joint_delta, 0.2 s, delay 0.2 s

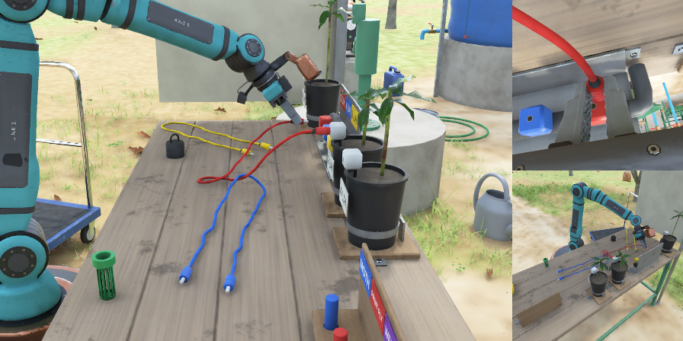R joints -25 4 109 -28 35 44, 755 252 84, 62 -1 -79, 2 100 0, 14. Camera 613 -1231 495, 2 94 -35, 100 -2 -1

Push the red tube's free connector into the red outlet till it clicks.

R516505493526494464486
